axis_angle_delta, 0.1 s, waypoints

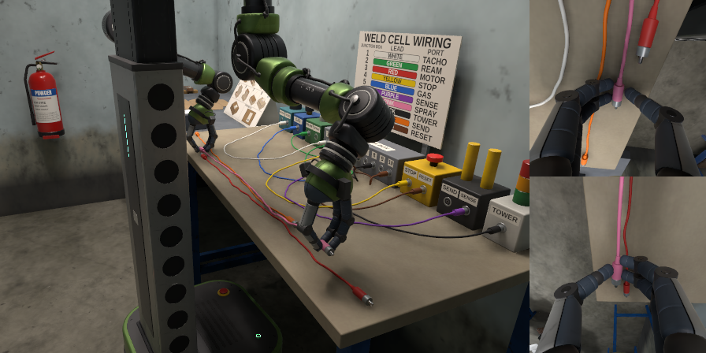R 21 -566 69, 0 0 -100, 100 0 0, 7, tips 0 -14 144, 12 11 145, -12 10 146. L 117 213 16, 0 0 -100, -100 0 0, 16, tips 0 18 145, 12 -14 146, -12 -15 146. Base. Camera -402 -1035 436, 49 79 -37, 85 -52 2

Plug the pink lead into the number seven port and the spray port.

right position: 0.0 0.1 0.1; rotation: -0.91 0.41 0.00 0.1; gripper: 0.0; thumb: 0.0 1.7 -0.8; index: 0.0 -1.4 -0.6; middle: 0.0 -1.4 -0.6
left position: -0.1 0.0 -0.7; rotation: -0.88 -0.39 0.26 0.2; gripper: 0.0; thumb: 0.0 -0.3 0.0; index: 0.0 0.3 0.0; middle: 0.0 0.1 0.1
base: 0.0 0.0 0.0
